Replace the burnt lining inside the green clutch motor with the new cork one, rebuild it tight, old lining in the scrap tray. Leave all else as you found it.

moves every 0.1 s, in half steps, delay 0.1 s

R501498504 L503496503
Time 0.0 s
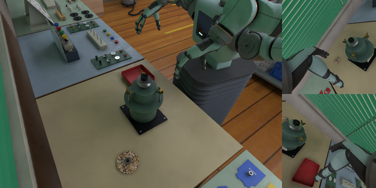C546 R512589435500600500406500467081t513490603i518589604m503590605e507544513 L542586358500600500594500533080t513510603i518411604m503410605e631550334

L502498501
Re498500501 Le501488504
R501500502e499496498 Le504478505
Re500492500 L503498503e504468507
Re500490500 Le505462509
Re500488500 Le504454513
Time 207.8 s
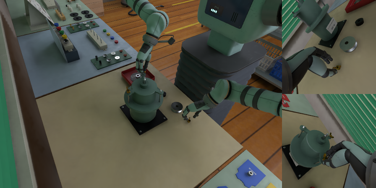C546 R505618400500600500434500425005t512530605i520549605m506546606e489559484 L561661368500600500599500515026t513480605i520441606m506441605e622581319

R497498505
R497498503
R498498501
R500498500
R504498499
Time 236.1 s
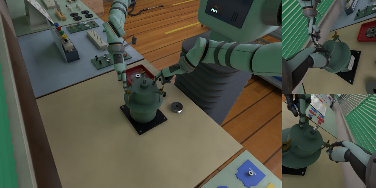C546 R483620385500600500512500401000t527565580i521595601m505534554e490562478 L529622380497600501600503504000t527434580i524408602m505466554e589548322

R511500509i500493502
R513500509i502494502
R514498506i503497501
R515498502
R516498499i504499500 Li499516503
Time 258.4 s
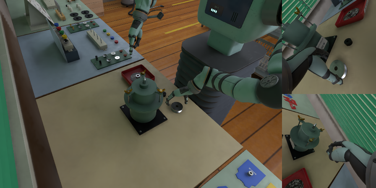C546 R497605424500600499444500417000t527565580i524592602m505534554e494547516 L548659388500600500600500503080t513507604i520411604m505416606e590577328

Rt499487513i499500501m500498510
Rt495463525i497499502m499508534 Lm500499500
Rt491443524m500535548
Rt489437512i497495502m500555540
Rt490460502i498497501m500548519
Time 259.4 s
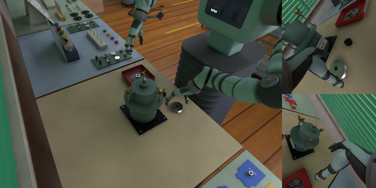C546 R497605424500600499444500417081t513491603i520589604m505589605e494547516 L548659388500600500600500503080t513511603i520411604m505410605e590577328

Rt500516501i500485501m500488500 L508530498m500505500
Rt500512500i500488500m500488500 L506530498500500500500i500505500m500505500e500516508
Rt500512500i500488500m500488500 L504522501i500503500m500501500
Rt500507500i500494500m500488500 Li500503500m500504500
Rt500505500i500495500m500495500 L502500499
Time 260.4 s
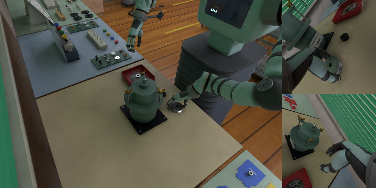C546 R497605424500600499444500417038t513515605i520565605m505566605e494547516 L549666388500600500600500503061t513496604i520423605m505422605e591581330

Lt500499500i500505500m500505500
Li500501500m500505500
Lt500498500m501500500
Rt500499500 Lt500489500i500503500m500502500
Lt501481499i500507500m500505499
Lt501478498i499510500m500509499
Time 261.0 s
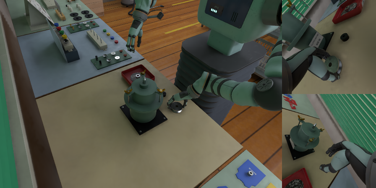C546 R497605424500600499444500417037t513515605i520564605m505565605e494547516 L549666388500600500600500503053t513493604i520427605m505427605e591581330

Lt501480498
Lt501481497i499512499m500511498
hold
hold
R525512494500498500500 L502478501
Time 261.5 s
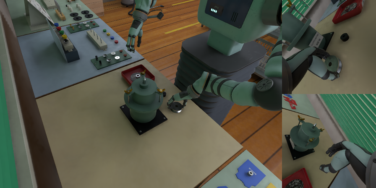C546 R497605424500600499444500417038t513514605i520564605m505565605e494547516 L549666388500600500600500503051t513491605i520428605m505427605e591581330

R550530485500496500500 L502454501
R566548478500494500500 L498428499e491454484
R576560475500492500500 L491408498e484436482
R578568476500492500500 L485400498e485428484
R575574477500492500500 L480398498e484420488
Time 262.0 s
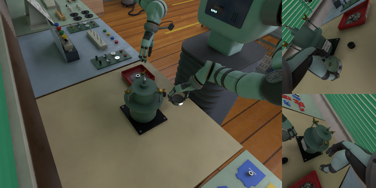C546 R512617419500600500449500414038t513514605i520564605m505565605e492558507 L548649388500600500600500503051t513491605i520428605m505428605e589572326

R571578478500492500500 L474400497e483416493
R568582482500492500500 L468400497e486414496
R558586484500494500500 L461402495e490414501
R550590485498492501500 L456406494e492414507
R538594488498492501500 L450410492t502479497i499510500m500509499e496416507
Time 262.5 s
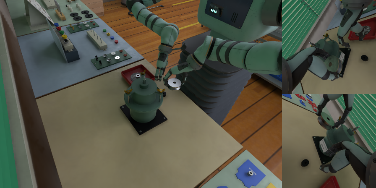C546 R529641413500600500455500411038t513514605i520564605m505565605e496582495 L538623387500600500600500503051t513491605i520428605m505428605e586549324

R527592494500494500500 L441414491e494426514
R516572497500494500500 L432422489e491438519
R506546500 L425434487
R502522501 L419458487
R502504499 L419480487
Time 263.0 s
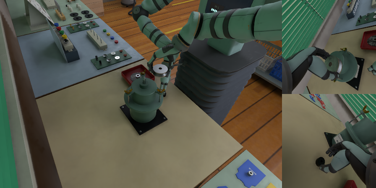C546 R534661412500600500459500409038t513514605i520564605m505565605e503594492 L520603383501600500600500503051t513491605i520428605m505427605e584530328

L436500488
L460512493
L482510497
hold
hold
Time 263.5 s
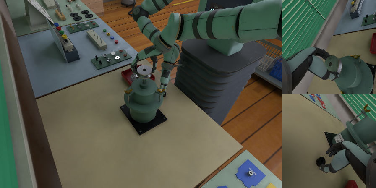C546 R534661412500600500459500409038t513514605i520564605m505565605e504595492 L507604381501600500600499503051t513491605i520427605m505427605e578531332

R502498501
L504498499
L501504498
L501512496
L503522495
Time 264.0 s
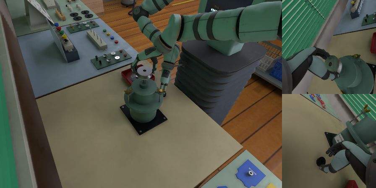C546 R534661412500600500459500409038t513514605i520564605m505565605e504595492 L507605381500600500600500503051t513491605i520427605m505427605e578532332

L504528499
L502528501
L502526501
L502520501
L502514501
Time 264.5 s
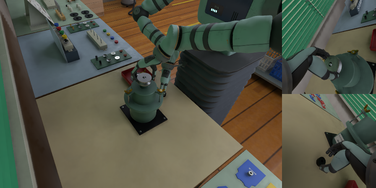C546 R534661412500600500459500409038t513514605i520564605m505565605e504595492 L507613380500600500600500503051t513491605i520427605m505427605e577538331

hold
L502498501
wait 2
Lt500490499i499506500m500505500
Lt499500500i500501500m500501500
Lt500501500i500499500m500499500
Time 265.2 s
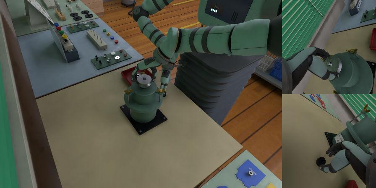C546 R534661412500600500459500409038t513514605i520564605m505565605e504595492 L507614380500600500600500503051t513491605i520427605m505427605e577540331

Lt500501500i500498500m500498500
Lt500501500i500497500m500498500
Lt500502500i500497500m500497500
Lt500510500i500492500m500492500
Lt500509500i500495500m500494500
Lt500506500m500497500
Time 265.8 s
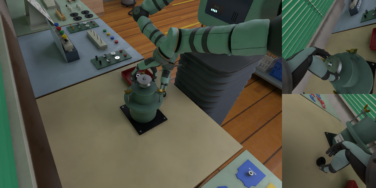C546 R534661412500600500459500409038t513514605i520564605m505565605e504595492 L507614380500600500600500503065t513498605i520420606m505421605e577540331

hold
R502506501500498500500
R502522501
R502530501500498500500 L502496499
R502526501
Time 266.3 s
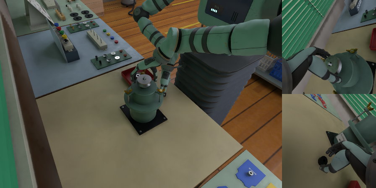C546 R535665412500600500460500408038t513514605i520564605m505565605e505596492 L507614380500600500600500503070t513502605i520419606m505419605e577540331

R502514501e501504496 L502494501
R502504501e496500495
hold
hold
Rt500505500i500495500m500495500
hold
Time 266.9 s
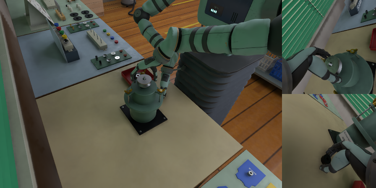C546 R535668412500600500461500408038t513514605i520564605m505565605e505597491 L507614380500600500600500503070t513502605i520419606m505419605e577540331

Rt500505500i500495500m500495500
Rt500504500i500495500m500495500
Rt500504500i500495500m500495500
Rt500504500i500495500m500495500
Rt500501500i500499500m500499500
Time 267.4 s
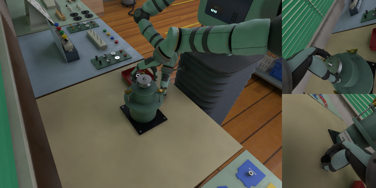C546 R535668412500600500461500408025t513520605i520557606m505558605e505597491 L507614380500600500600500503070t513502605i520419606m505419605e577540331

Rt501508498i500497499m500498499
Rt501514496i499494498m500495498
Rt501517495i499492498m500493497
hold
Rt501516496i499490497m500492497
hold
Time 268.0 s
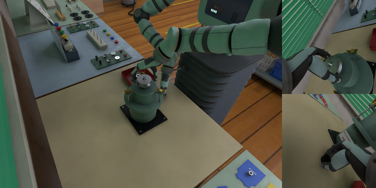C546 R535668412500600500461500408022t513522604i520557606m505556605e505597491 L507614380500600500600500503070t513502605i520419606m505419605e577540331

hold
R502478501500498500500 L502472501e499476504
R502456499500496500500 L504448499
R498432499500486500500 L510448493500498500500
R496414495500476500500e456430492 L521460481500496500500
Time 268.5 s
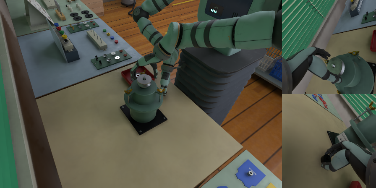C546 R535663412500600500462500407022t512522604i521556605m505556605e504595492 L507609380500600500600500503070t513502605i520419605m505419605e578535331

R493404490500470500500e452412485 L544470458500494500500
R487402483500470500500t503517495e456404484 L562480437500492500500
R483402478500470500500e461396481 L574488425500490500500
R477404473500468500500 L579494422499490498500
R472406469500468500500 L581498421499490498500
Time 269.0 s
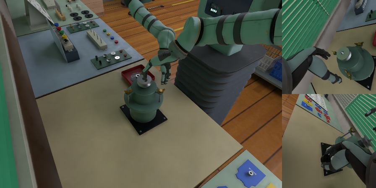C546 R531639408500600499487499401022t513522604i521556605m505556605e492572488 L519602367499600500600501510070t513502605i520419605m505419605e593529322

R469410466502468499500 L579500424500490500500
R465416460502468499500 L575502425500490500500
R459420456500470500500 L571504430499490498500
R454426451500470500500 L557502445499492498500
R448436447500470500500 L537500464
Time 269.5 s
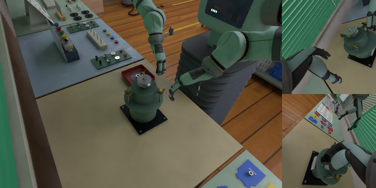C546 R522615398500600500518500402022t513522604i521556605m505556605e489541481 L540602346499600500598501519070t513502605i520419605m505419605e621529315

R443452442498470501500e503500468 L518500484499498498500
R445470443498472501500
R458488458499478498500 L499498502
R473498473499486498500
R490500486498492501500
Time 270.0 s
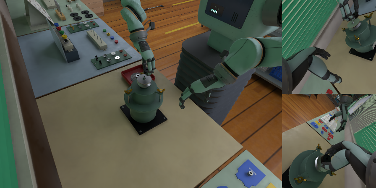C546 R508605383500600500542500409022t513522604i521556605m505556605e490540472 L545603341500600500598500521070t513502605i520419605m505419605e628529314

hold
R503496503
L501496504
hold
hold
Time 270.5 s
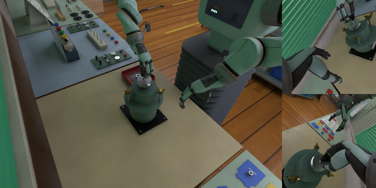C546 R506605380500600500545499411022t513522604i521556605m505556605e490542471 L545603341500600500598500521070t513502605i520419605m505419605e628529314

R499498504 L499496502
R499498504 L499496504
L499496504e494496500
R501496504 Le492492502
hold
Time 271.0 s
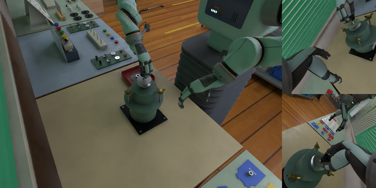C546 R506605381500600500545499411022t513522604i521556605m505556605e490542471 L544603341500600500598500521070t513502605i520419605m505419605e628528314

hold
R502502501
R504510501
R504514501
R502514501
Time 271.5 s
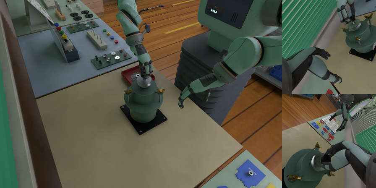C546 R506607381500600500545499411022t513522604i521556605m505556605e490543471 L544603341500600500598500521070t513502605i520419605m505419605e627528315

hold
hold
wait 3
R501498504
R501500504
hold
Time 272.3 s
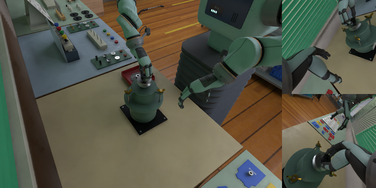C546 R506609380500600500545499411022t513522604i521556605m505556605e490545470 L544603341500600500598500521070t513502605i520419605m505419605e627528315

hold
R501500504501528502500
R501500504501556502500e510422484
R501500504500564500500e526394467
R502500506501564498500e524424470
R504500505501564498500e505488494
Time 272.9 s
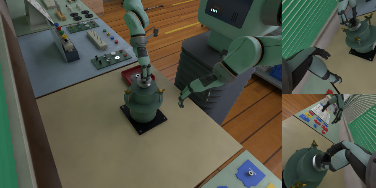C546 R506609380499600500514500401021t513522604i521556605m505556605e493530467 L544603341500600500598500521070t513502605i520419605m505419605e627527315

R501498504500564500500e489540505
R499498504498558501500t505516495i497490497
R501498504498534501500
hold
hold
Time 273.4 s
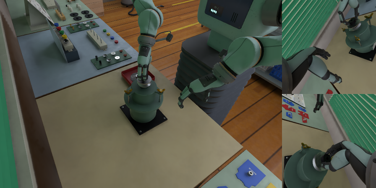C546 R506609380501600500464500407021t513522604i520557605m505556605e493532466 L544603341500600500598500521070t513502605i520419605m505419605e627527315

hold
Rt502510498i499493499m500495499
R501496504t500502500i500498500m500499500
Rt500499500i500501500m500501500
Rt500499500i500501500m500501500
Rt500498500i500502500m500502500
Rt500498500i500502500m500503500
Rt500496500i500504500m500504500
hold
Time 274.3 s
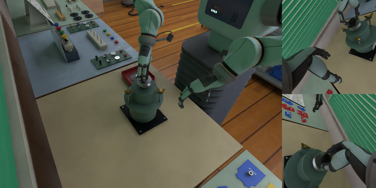C546 R506609381500600500464500407028t513519604i520560606m505560605e493532466 L544603341500600500598500521070t513502605i520419605m505419605e627527315

Ri500502500
hold
R496498501m500501500
R485498500
R475496499
R467496495
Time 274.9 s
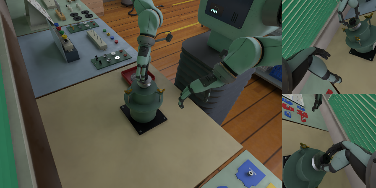C546 R505609380500600500464500407034t513516604i520562606m505562605e493532466 L544603341500600500598500521070t513502605i520419605m505419605e627527315

R477498492
R512498492
R543496489
R555496481
R556496485
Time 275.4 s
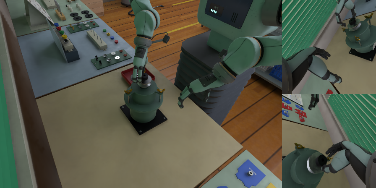C546 R504609378500600500464500407037t508513604i520562606m505563605e493533464 L544603341500600500598500521070t513502605i520419605m505419605e627527315

R546496520t507508500
R525498547t503505500
R486498542t500501500
R454498529
R444500529m499496499
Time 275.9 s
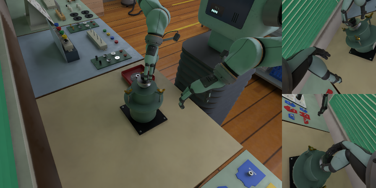C546 R511609382500600499464500407035t514517604i520562606m506567606e493533466 L545603341500600500598500521070t513502605i520419605m505419605e627527315

R446500523m499491498
R459498487i498492499
R481496458i499493499m500499500
R517496461i500498499
R547496475i500501500
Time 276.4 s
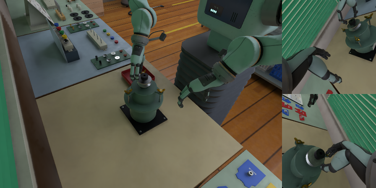C546 R500609381501600500464500407033t513516604i520562605m505562605e492533467 L544603342500600499598500521070t513502605i520419605m505419605e627527315

R554496477i500501500e512496465
R552496484t505504500
R542496521t506508500
R521498550t502504500
R484498544
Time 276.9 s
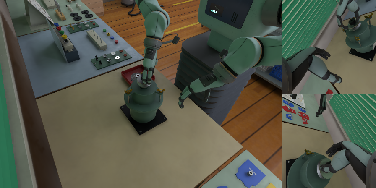C546 R512609378500600500464500407035t513515605i520562605m505562605e494532462 L544603341500600500598500521070t513502605i520419605m505419605e627528315

R456498528t499500500
R446500529
R448500522m498491498
R457498488i498492500
R477496459i499493500m500499500
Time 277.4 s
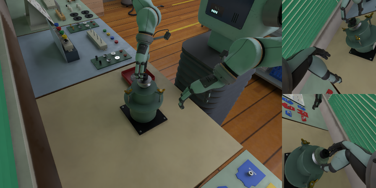C546 R503609385501600500464500407037t513516605i521568605m505563605e492532471 L544603340500600500598500521070t513502605i520419605m505419605e627528315

R517496461i500498500
R547498475
R554498479i500501500m500501500e512496465
R552496486t505504500e512496469
R544496520t506508500
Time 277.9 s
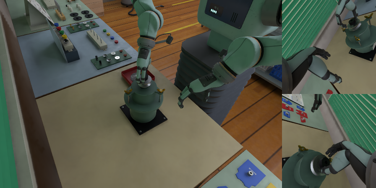C546 R507610377500600500464500407040t508509605i520562605m505562605e494532462 L544603341500600500598500521070t513502605i520419605m505419605e627527315

R523498549
R484498543t501501500
R454498529
R444498529m499495499
R448500522t499500500m499491499
